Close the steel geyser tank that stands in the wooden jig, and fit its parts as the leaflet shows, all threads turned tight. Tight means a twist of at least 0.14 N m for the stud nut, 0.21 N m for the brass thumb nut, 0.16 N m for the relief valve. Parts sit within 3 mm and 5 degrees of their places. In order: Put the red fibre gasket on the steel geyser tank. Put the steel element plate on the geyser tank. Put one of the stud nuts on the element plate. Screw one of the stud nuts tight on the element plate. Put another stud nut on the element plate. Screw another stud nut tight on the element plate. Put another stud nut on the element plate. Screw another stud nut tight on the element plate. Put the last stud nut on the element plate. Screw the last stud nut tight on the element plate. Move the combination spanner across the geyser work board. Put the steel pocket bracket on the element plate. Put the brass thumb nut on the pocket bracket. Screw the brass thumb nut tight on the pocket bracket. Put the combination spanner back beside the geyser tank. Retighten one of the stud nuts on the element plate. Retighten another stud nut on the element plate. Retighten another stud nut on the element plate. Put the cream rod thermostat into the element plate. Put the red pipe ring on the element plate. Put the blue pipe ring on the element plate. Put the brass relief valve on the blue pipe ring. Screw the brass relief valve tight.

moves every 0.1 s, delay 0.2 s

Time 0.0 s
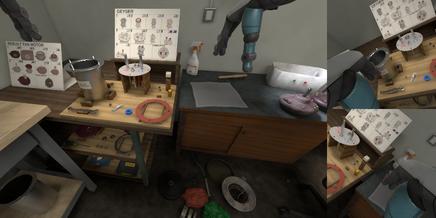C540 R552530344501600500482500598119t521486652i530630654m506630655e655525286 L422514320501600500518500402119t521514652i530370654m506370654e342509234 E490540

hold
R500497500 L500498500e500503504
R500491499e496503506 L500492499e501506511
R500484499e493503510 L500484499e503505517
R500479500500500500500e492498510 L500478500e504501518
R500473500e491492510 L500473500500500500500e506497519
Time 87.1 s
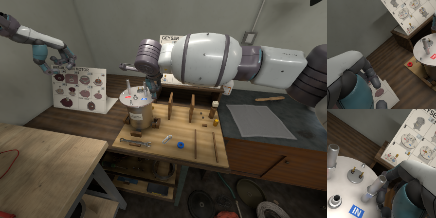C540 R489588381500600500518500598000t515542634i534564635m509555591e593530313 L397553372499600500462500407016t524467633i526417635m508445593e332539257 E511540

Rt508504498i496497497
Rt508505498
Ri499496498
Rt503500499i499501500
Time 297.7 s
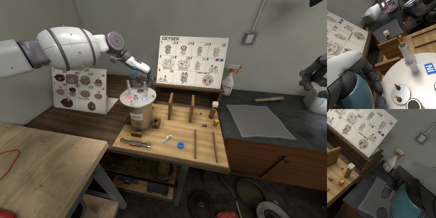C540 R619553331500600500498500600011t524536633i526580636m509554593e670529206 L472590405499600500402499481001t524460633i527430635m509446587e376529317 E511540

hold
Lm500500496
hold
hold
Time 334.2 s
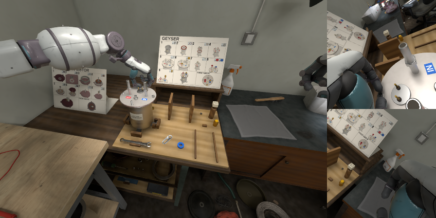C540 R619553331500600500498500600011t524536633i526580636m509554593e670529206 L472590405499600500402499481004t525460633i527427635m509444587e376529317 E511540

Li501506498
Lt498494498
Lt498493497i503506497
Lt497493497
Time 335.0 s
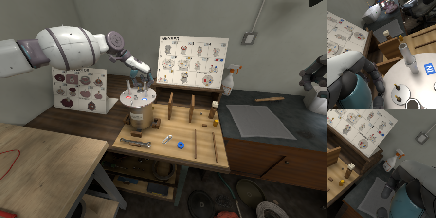C540 R619553331500600500498500600011t524536633i526580636m509554593e670529206 L472589405500600500402499481000t519457633i533431636m509444587e376529317 E511540

Lt496498499i502501499
Lt495501500i503498500
Lt496502499i503496500
Lt501504500i500495500
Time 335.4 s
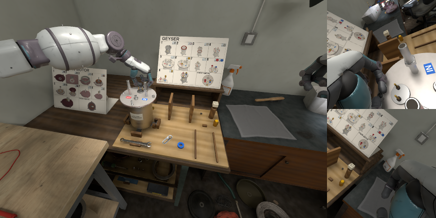C540 R619553331500600500498500600011t524536633i526580636m509554593e670529206 L471590405500600500402499481000t514455633i536433635m509444587e376529317 E511540

Lt507506500i495494500
Lt511505500i490495500
Lt510503500i491497500
Lt506499499i495501499
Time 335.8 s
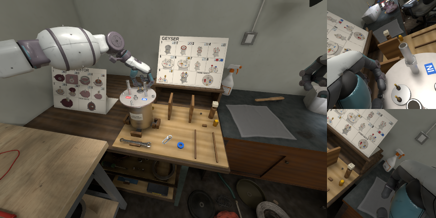C540 R619553331500600500498500600011t524536633i526580636m509554593e670529206 L472590405499600500402499481006t519461633i532426635m509444587e376529317 E511540

Lt503495499i499506499
Lt501492498i500508498
Lt500493499i501507499
Lt499494499
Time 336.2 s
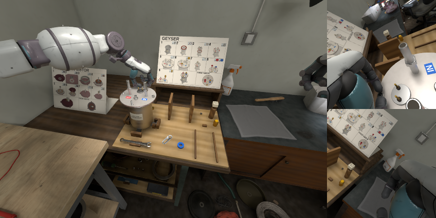C540 R619553331500600500498500600011t524536633i526580636m509554593e670529206 L472590405499600500402499481002t525459633i527430635m509444587e376529317 E511540

Lt498494498i501506498
Lt498493498i502506498
Lt497493498i503506498
Lt497492498i504506498
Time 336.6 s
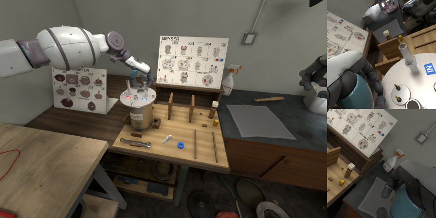C540 R619553331500600500498500600011t524536633i526580636m509554593e670529206 L472589405499600500402499481000t523458634i528430636m509444587e376529317 E511540

Lt497492497i503507497
Lt497492497i502507497
Lt498491497i501507497
Lt496497499i502502499
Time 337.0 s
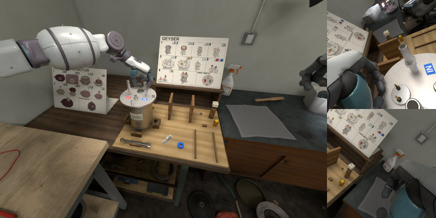C540 R619553331500600500498500600011t524536633i526580636m509554593e670529206 L472589405500600500402499481000t519456634i534432636m509444587e376529317 E511540

Lt496499500i503499500
Lt496501500i504497500
Lt499503499i502495500
Lt504505500i496494500
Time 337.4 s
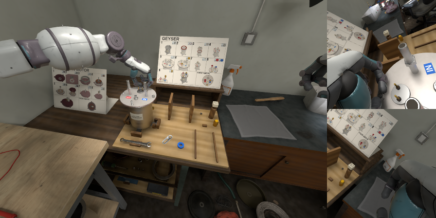C540 R619553331500600500498500600011t524536633i526580636m509554593e670529206 L472590405500600500402499481000t513455633i538432635m509444587e376529317 E511540

Lt509506500i491494500
Lt511505500i490496500
Lt508501500i494500500
Lt504496499i497504499
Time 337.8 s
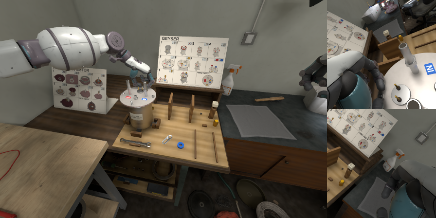C540 R619553331500600500498500600011t524536633i526580636m509554593e670529206 L472590405499600500402499481006t520461633i531426635m509444587e376529317 E511540

Lt502492499i500508499
Lt501492498i501508498
Lt499494499
Lt498494498
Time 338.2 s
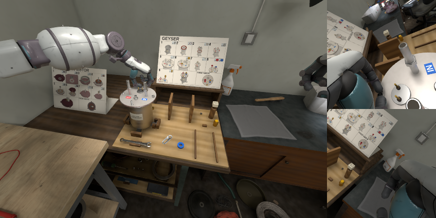C540 R619553331500600500498500600011t524536633i526580636m509554593e670529206 L472590405499600500402499481001t525458633i527430635m509444587e376529317 E511540

Lt498494498i502505498
Lt497493498i503506498
Lt497493498i504506498
Lt497492498i503507498
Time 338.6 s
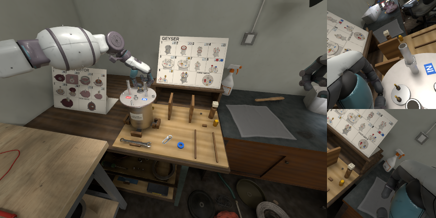C540 R619553331500600500498500600011t524536633i526580636m509554593e670529206 L472589405500600500402499481000t523457634i529430636m509444587e376529317 E511540

Lt497492498
Lt498491497i501507497
Lt499491497
Lt496498499i503500499
